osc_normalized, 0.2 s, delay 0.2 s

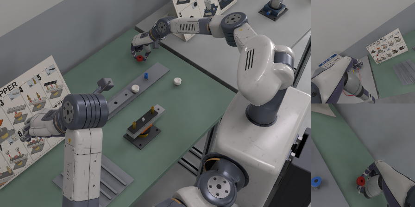R 667 -470 29, 0 1 -100, 97 24 0, 13, tips 15 26 124, 15 65 125, 7 44 70, -10 40 62, -21 39 57. L 433 341 548, 0 0 -100, -100 0 0, 96, tips 15 12 123, 21 -106 124, 4 -106 125, -13 -107 122, -28 -104 102. Base. Camera -26 794 1435, 27 -58 -76, -87 -49 6

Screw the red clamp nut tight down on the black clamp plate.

[-0.106, 0.165, 0.111, -0.008, -0.004, 0.386, 1.00, 0.000, 0.000, 0.000, 0.000, 0.000, 0.000, 0.000, 0.000, -0.007, 0.000, 0.006, -0.007, -0.004, 0.000, -0.008, 0.000, 0.000, 0.000, 0.000, 0.000, 0.000, -1.00, 0.000, 0.000, 0.000, 0.000, 0.000, 0.000, 0.000, 0.000, 0.000, 0.000, 0.000, 0.000, 0.000, 0.000, 0.000, 0.000, 0.000, 0.000]
